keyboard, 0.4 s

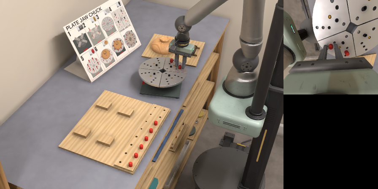R 187 1100 1518, 0 100 0, -90 0 44, 24. Base. Camera 1205, 0 65 76, 100 0 0

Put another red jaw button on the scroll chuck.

> a20 r25 s51
